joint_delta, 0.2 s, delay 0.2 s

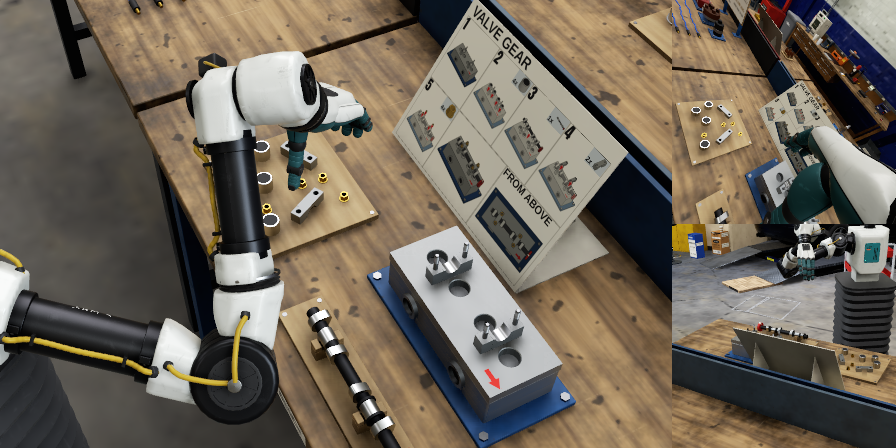R joints 40 64 120 68 -104 27, 437 -413 364, 0 0 -100, 100 0 0, 96, tips 15 -12 123, 21 106 124, 4 106 125, -13 107 122, -28 104 102. Torso joints 401. Base. Camera -272 -834 1197, 56 31 -76, 49 -87 0

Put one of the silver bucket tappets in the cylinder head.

R500501499500501500480i495500500m501440468r501439477l505454502 B500500500
